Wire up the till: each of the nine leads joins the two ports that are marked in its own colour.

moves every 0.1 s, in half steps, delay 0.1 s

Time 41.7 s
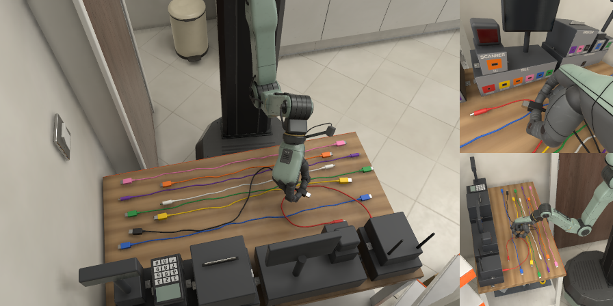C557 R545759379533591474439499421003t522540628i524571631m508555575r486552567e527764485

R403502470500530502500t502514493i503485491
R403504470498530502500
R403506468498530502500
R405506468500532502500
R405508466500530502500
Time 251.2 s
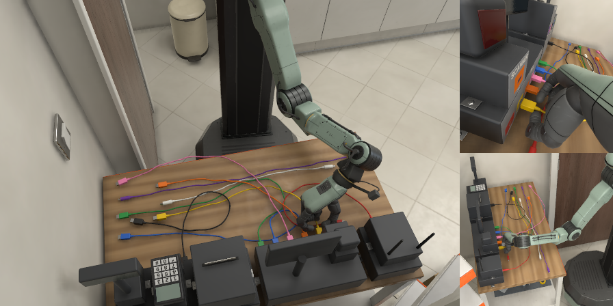C557 R559772358503591460402496483010t522536628i524577631m508553586r487549577e549748462

hold
Rm500500502r500499502
hold
Rr500500501
R500502500
Rt500501500i500498499
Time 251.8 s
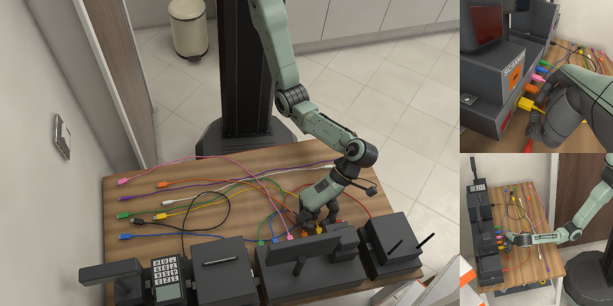C557 R559773359505592460402497481010t522536628i524577631m508553589r487548580e548750464

Rt500504500i500495499
Ri500495500
Rt500503500i501495500
Rt500502500i501495500
Ri501495500
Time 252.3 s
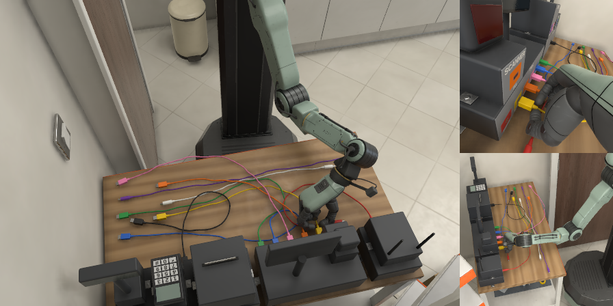C557 R559773359505592460402497481003t523540628i524571631m508553589r487549580e548750464

Rt500503500i500495500
Rt500503500i500501500
Rt500504500
Rt500504498i501494497r500500499
Rt502513492i503484491m500500497r500500497
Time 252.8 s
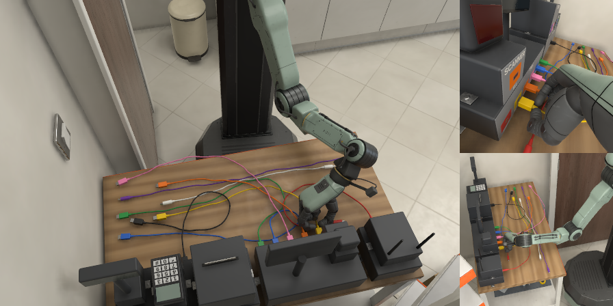C557 R559773359505592460402497481000t522544629i525570631m508553589r487549580e548750464

Rt503521486i505476484m500499496r500500496
Rt504524484i506474482
R502498496t504524485m500500496r500500497
R504498492m500500496r500500497
R505498486i506474481m500500496r500500497
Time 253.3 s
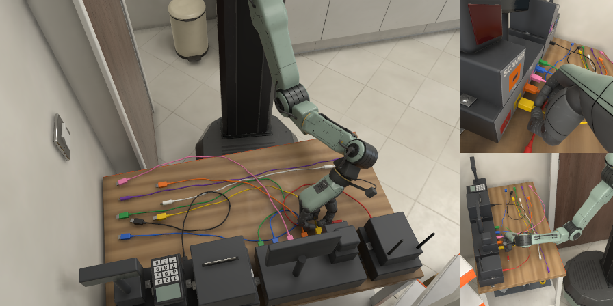C557 R558773359504592460402496481000t522545628i524568631m508552584r487549575e548749464

R505498482t504525485i506473481m500500496r500501497
R509498478498498498500m500500496r500501497
R511498478
R513498477i506472479m500501497r500501497
R515500475
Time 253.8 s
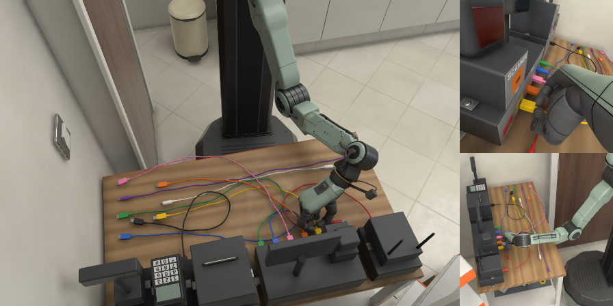C557 R558773357504591460402496482000t518546628i524568632m508552578r487550570e548748463

R513500477
Rt508524485i507471479m500501499r500501498
hold
hold
R506500488t507522486i506473481m500500501r500500501
R502500496t506513493i504483489m500499506r500498505
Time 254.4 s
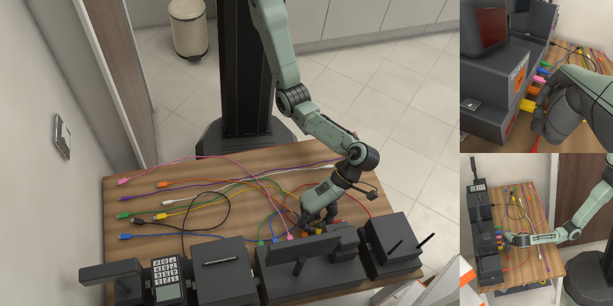C557 R559773357504591459402496483000t518546628i524568633m508554576r487551567e549748462

R500500496t504500499i501498496m500498509r500498510
Rt504492501i500506498m500500507r500500509
Rt503491501i499507498m500501505r500499507
Rt503491502i499507500m499501504r500499504
Rt504494502i499505500
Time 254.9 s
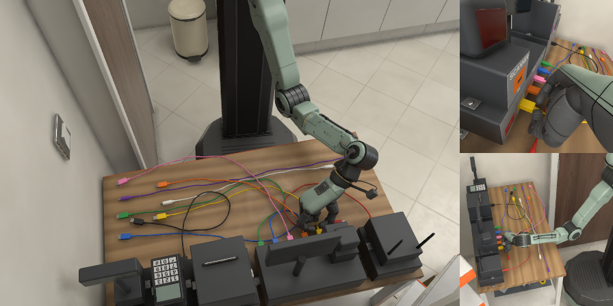C557 R559772357505591459402497481004t520540627i524573630m508553586r487549579e548749463

R498500498i499505501m500500502
R495488516t500501500m500499502
R493472534502496500500t499503499
R497466538502484500500i500498500
R501468532502472500500
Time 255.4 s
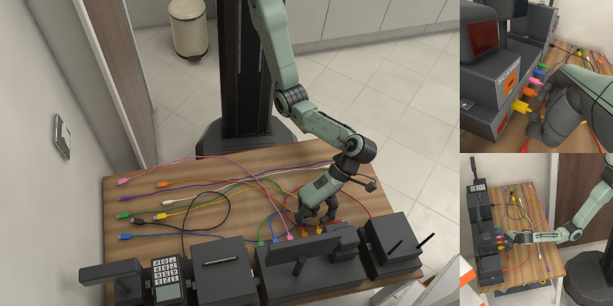C557 R558768361506591460403497478009t523537629i523578630m508552589r487548580e547750465

R505472524504466500500i500497500
R509474518504464500500
R512478512504464500500i500499500
R516480509504466502500
R522482505502466502500
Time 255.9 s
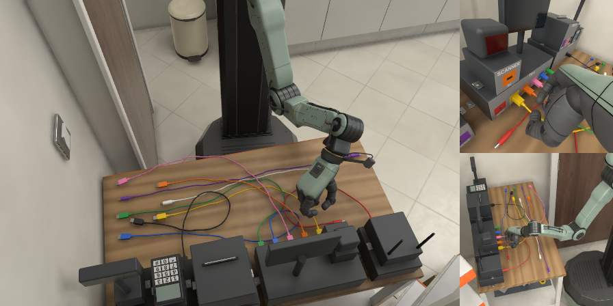C557 R561761367518593467415498448006t523539628i524575631m508552589r487548580e543755471

R524488499502466500500
R526496495504466500500
R526500491504464502500
R524506489502464502500
R522512489502466500500
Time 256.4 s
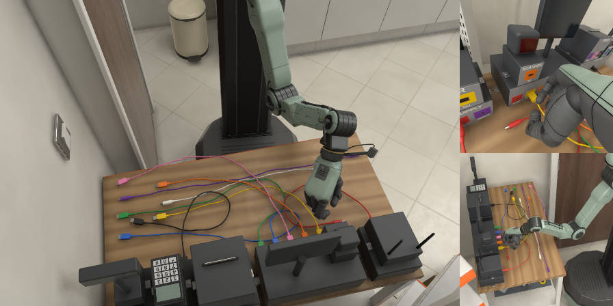C557 R568759367525594478437499422006t523538628i524575631m508552589r487548580e541756471

R518520489502466502500
R516526489502466502500
R512530494502468500500
R506530496502472500500
R502530498500480502500
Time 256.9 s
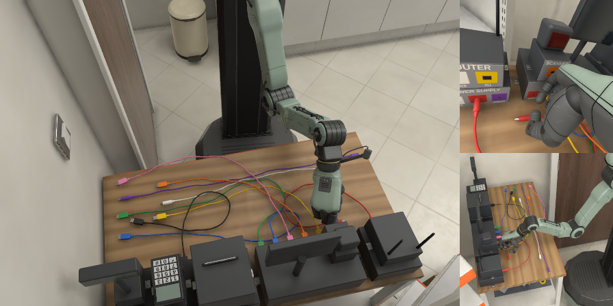C557 R573766365529595489464500407006t523538628i524575630m508552589r487548580e537756470

R500530496500486500500
R502522496502492500500
R502510496
hold
Ri500503501
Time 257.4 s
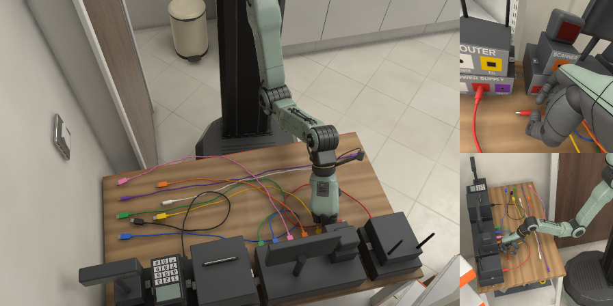C557 R573770365530595490473499404005t523538628i524573630m508552589r487548580e535758473

R504506494
R508516492504498500500
R514528489504496500500
R514536487i500504501
R512538488
R508536488506496502500i499506501
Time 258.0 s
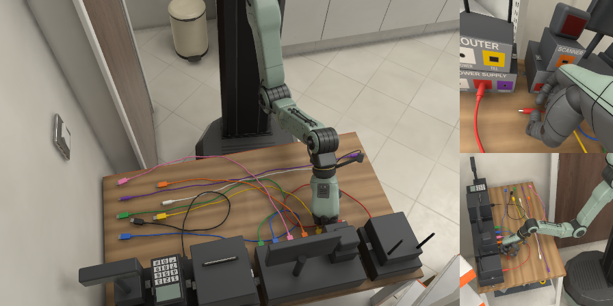C557 R574774365530595489473498404004t523539628i524572630m508552589r487548580e535758474

R506534488t500501501i500500501
R506530488t500505501i501496501
R506526488t500505500i501495500
Rt500505500i501495500
Rt500501499i500498499
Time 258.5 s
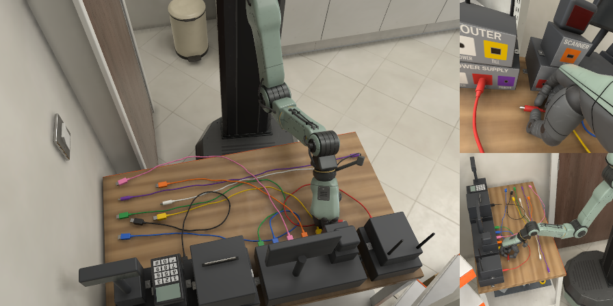C557 R574777364528595487472495404000t523542629i525568631m508552589r487547579e535759475

R504520492510494496500t500506497i501494497m500500497r500501499
Rt501510495i502490494m500500496r500500497
R504520492t501512495i502489494m500500496r500500496
Rt501512494m500500496r500500496
Rt500513494m500500496r500500496
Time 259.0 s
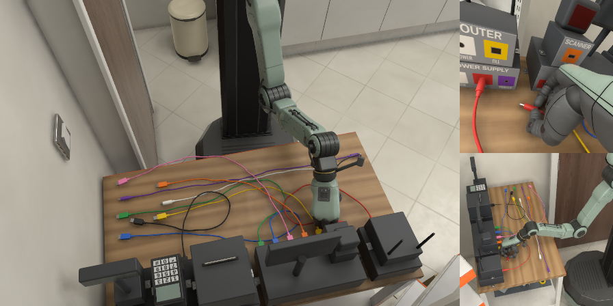C557 R574777364528595489473496404000t523541630i525566631m508552586r487547575e535759475

Rm500500496r500501497
hold
Ri502490494m500500496r500501498
hold
Rm500500497r500501498
